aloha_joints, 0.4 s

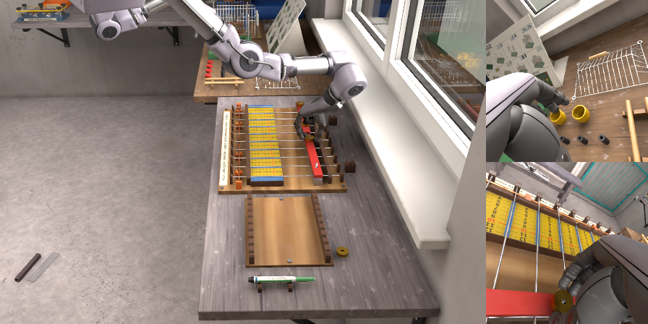R joints 33 13 51 40 -108 -127, 471 -325 50, 0 0 -100, -53 85 0, 28, tips 15 25 124, 22 68 125, 5 68 125, -11 40 66, -27 38 59. L joints 1 27 112 23 -75 10, 487 386 190, 0 0 -100, -100 0 0, 96, tips 15 12 123, 26 -105 124, 5 -106 125, -16 -106 122, -40 -102 103. Torso joints 571. Base. Camera -328 -1295 743, 42 73 -53, 86 -51 -1
[0.026, 0.472, 1.956, 0.394, -1.302, 0.175, 1.00, 0.015, 0.012, 0.123, 0.026, -0.105, 0.124, 0.005, -0.106, 0.125, -0.016, -0.106, 0.122, -0.040, -0.102, 0.103, 0.578, 0.230, 0.883, 0.697, -1.886, -2.220, 0.30, 0.015, 0.025, 0.124, 0.022, 0.068, 0.125, 0.005, 0.068, 0.125, -0.011, 0.040, 0.066, -0.027, 0.038, 0.059, 0.571, 0.000, 0.000, 0.000]

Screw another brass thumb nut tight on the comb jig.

[0.026, 0.471, 1.956, 0.394, -1.302, 0.175, 1.00, 0.015, 0.012, 0.123, 0.026, -0.105, 0.124, 0.005, -0.106, 0.125, -0.016, -0.106, 0.122, -0.040, -0.102, 0.103, 0.563, 0.239, 0.908, 0.723, -1.874, -2.175, 0.25, 0.015, 0.028, 0.124, 0.022, 0.066, 0.125, 0.005, 0.065, 0.125, -0.011, 0.040, 0.066, -0.027, 0.038, 0.059, 0.571, 0.000, 0.000, 0.000]
